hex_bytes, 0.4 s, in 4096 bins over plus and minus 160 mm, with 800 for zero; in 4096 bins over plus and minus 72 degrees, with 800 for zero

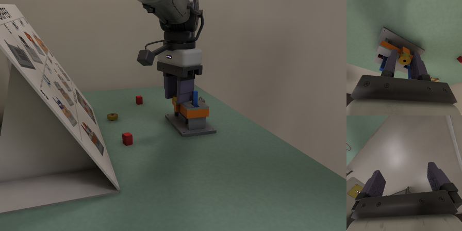R 368 -57 733, -12 99 -8, 15 10 98, 94. L 13 188 674, 0 100 0, -62 0 79, 32. Base. Camera 264, 0 33 94, 100 -1 0

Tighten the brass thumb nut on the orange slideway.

8008008008008008000008008008007FE8007C1FF2800800800
